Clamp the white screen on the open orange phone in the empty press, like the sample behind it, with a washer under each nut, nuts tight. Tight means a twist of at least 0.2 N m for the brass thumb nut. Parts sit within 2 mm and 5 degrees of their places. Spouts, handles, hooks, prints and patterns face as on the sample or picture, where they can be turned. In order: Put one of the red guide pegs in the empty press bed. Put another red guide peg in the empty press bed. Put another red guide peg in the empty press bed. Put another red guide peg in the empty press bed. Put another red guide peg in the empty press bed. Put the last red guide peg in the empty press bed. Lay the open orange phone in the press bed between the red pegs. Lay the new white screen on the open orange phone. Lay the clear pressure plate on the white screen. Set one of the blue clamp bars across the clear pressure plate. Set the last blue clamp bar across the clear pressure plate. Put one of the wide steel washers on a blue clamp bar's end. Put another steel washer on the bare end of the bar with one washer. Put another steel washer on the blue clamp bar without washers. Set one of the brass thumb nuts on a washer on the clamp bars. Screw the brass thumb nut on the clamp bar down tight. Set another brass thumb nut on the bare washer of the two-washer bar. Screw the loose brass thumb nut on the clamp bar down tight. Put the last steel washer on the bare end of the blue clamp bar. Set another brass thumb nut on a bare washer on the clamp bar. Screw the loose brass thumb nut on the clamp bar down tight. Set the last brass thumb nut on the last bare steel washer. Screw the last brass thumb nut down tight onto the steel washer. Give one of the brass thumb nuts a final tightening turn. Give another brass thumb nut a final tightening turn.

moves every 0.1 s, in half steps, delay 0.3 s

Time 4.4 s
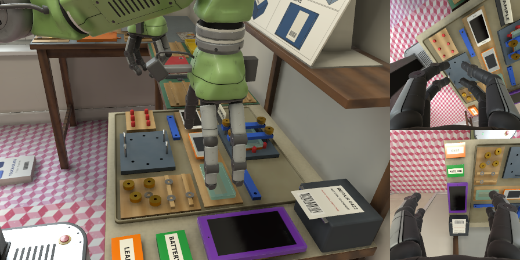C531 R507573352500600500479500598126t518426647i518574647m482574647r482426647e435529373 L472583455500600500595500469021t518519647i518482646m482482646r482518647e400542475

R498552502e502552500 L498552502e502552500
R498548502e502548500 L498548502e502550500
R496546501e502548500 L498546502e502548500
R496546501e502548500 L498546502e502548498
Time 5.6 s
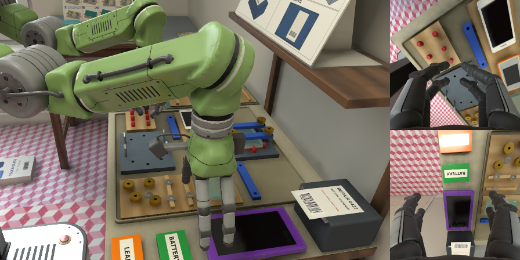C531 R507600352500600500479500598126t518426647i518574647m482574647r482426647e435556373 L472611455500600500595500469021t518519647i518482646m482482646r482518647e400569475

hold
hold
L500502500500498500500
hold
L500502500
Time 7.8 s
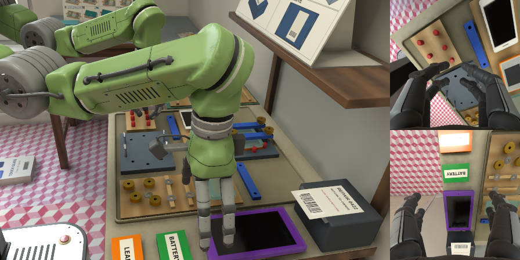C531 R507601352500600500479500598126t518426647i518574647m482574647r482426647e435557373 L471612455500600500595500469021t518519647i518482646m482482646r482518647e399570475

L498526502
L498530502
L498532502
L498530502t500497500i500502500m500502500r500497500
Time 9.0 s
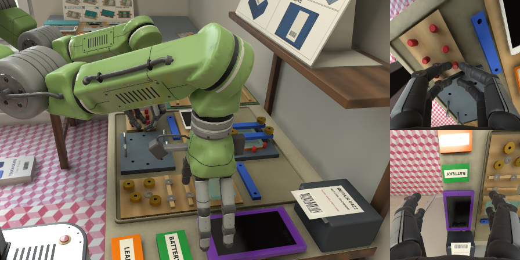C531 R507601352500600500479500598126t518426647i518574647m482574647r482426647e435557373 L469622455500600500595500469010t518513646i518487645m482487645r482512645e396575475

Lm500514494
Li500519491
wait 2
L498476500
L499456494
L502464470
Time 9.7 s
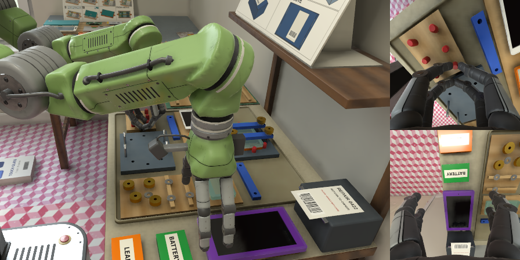C531 R507601352500600500479500598126t518426647i518574647m482574647r482426647e435557373 L469622454500600500595500469006t518511645i518489644m482494643r482505642e396575475

L504486440
L508500412
L510504396
L509506388
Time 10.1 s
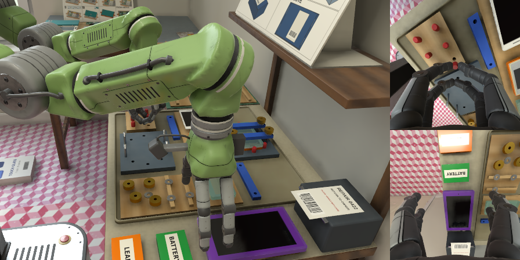C531 R507601353501600500479500598126t518426647i518574647m482574647r482426647e435557373 L469616452500600500595500469006t518511645i518489644m482494643r482505642e398573474

L509504388
L509504390
L510506398
L506508424
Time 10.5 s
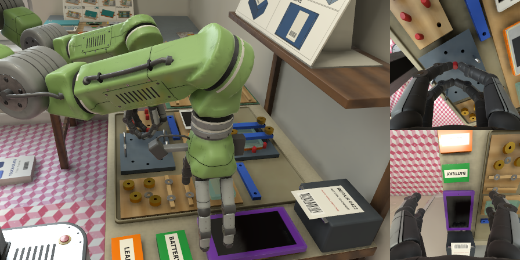C531 R507601352500600500479500598126t518426647i518574647m482574647r482426647e435557373 L472617432500600501595501469006t518511645i518489644m482494643r482505642e404571465

L502510454
L501508480
L499502496
hold
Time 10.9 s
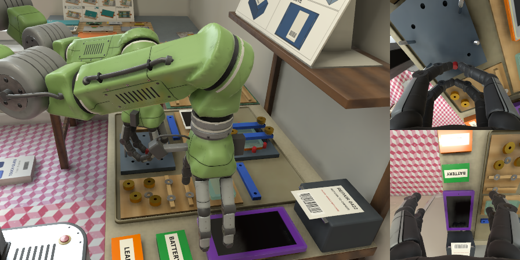C531 R507601352501600500479500598126t518426647i518574647m482574647r482426647e435557373 L474619411499600501595501469006t518511645i518489644m482494643r482505642e410567454

hold
L498500502
L499502504
L499502504
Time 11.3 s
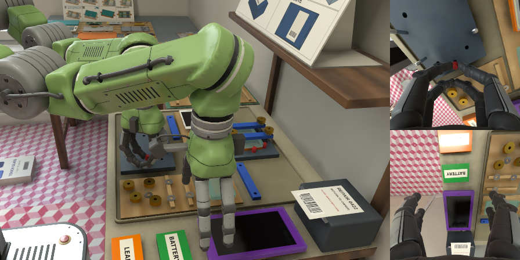C531 R507601353500600500479500598126t518426647i518574647m482574647r482426647e435557373 L474620408500600500595500469006t518511645i518489644m482494643r482505642e411567452

L499502504
L498506502
L496510501
L495512503
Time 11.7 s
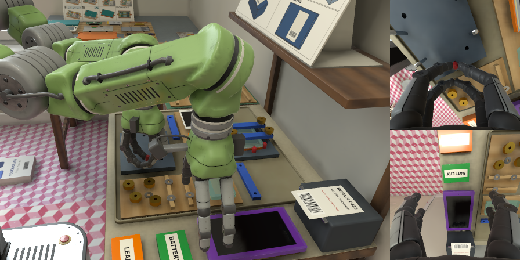C531 R507601352500600500479500598126t518426647i518574647m482574647r482426647e435557373 L474621409500600500595500469006t518511645i518489644m482494643r482505642e411567452

L495516503
L494516503
L494514503
hold
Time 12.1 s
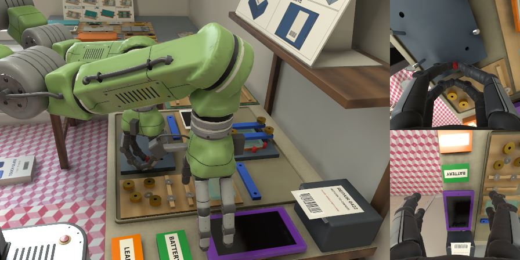C531 R507601353501600500479500598126t518426647i518574647m482574647r482426647e435557373 L474622409500600500595500469006t518511645i518489644m482494643r482505642e411568453

hold
L495504505t500490496i500515494m500511495r500489495
L495500505t500496499i500505499m500504499r500496499
L495498503t500501500i500499500m500499500r500501500
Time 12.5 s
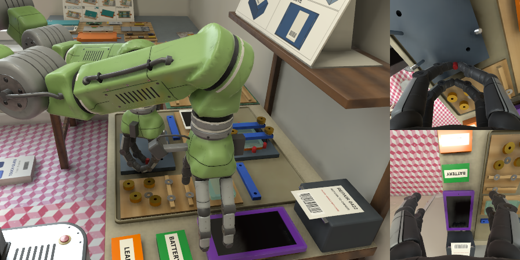C531 R507601352500600500479500598126t518426647i518574647m482574647r482426647e435557373 L474623409501600500595499469006t518511645i518489644m482494643r482505642e410568453

L495496503i500499500m500499500
Lt500501499i500498499m500498499r500502499
Lt500501500i500498500m500498500
Li500498500
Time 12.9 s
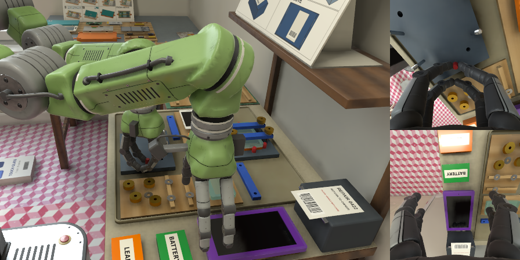C531 R507601352500600500479500598126t518426647i518574647m482574647r482426647e435557373 L474623409500600500595500469008t518513646i518488645m482493643r482506643e410568453

Lt500501499i500499500m500499500r500501500
L498496502
L498486502t500500499
L498472502
L495448507t500500501m500498501r500502501
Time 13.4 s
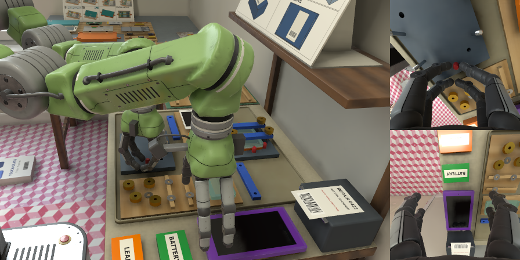C531 R507601353500600500479500598126t518426647i518574647m482574647r482426647e435557373 L474623409500600500595500469013t518515645i518486644m482491643r482508642e410568453

L489434519t500501501i500498501m500495502r500506502
L482444546t500502502i500497502m500493503r500508503
L472468575t500502501i500496502m500494502r500507503
L465488594m500495502r500505502
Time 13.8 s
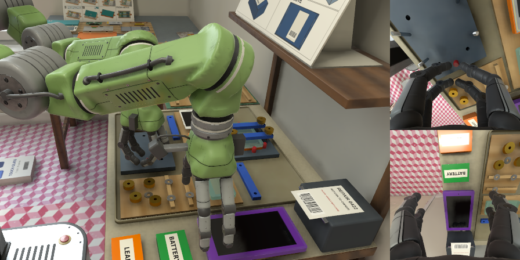C531 R507601352500600500479500598126t518426647i518574647m482574647r482426647e435557373 L473617410500600500595500469013t518515645i518486644m482490643r482508643e410567453

L462496602t500501500r500503501
L461502606
L461506606
L462522600
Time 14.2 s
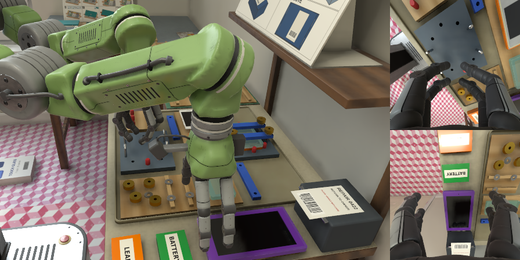C531 R507601352500600500479500598126t518426647i518574647m482574647r482426647e435557373 L469609422501600499595499469018t518518646i518483646m482483646r482516646e404567461

L466540590
L475546565
L485536536
L494520515
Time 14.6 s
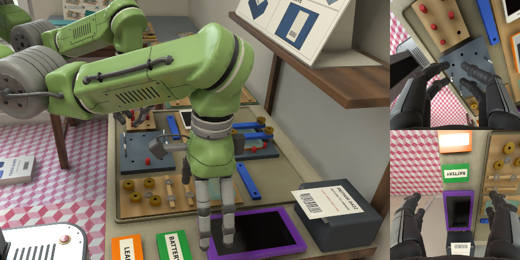C531 R507601353500600500479500598126t518426647i518574647m482574647r482426647e435557373 L461611443501600499595499469020t518518646i518482646m482482647r482518646e393571472

hold
L498500502
hold
L498500502
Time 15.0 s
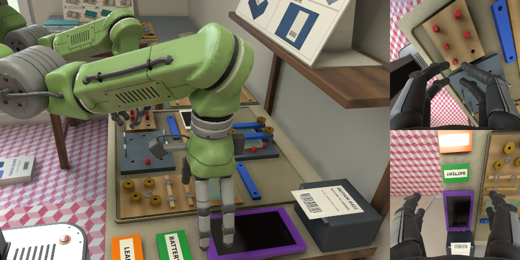C531 R507601353500600500479500598126t518426647i518574647m482574647r482426647e435557373 L458618452500600500595500469020t518518646i518482646m482482647r482518646e388576477

L498506502
L498514502t500498500i500502500m500503500r500498500
L498516502m500503499
L498514502t500493498i500510497m500511496r500490497
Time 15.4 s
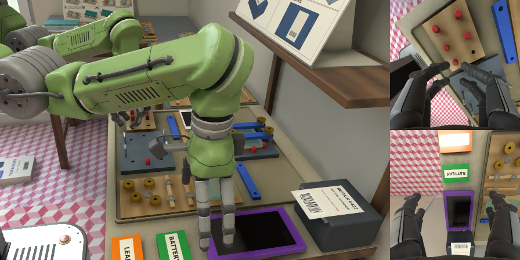C531 R507601352501600500479500598126t518426647i518574647m482574647r482426647e435557373 L458619452500600500595500469020t518518646i518482646m482482647r482518646e387576477

Lt500497500i500503500m500502500r500497500
L498502502t500495499i500507498m500507498r500493498
Lt500490496i500514494m500513495r500487495
Lt500486493i500521489m500521490r500480490
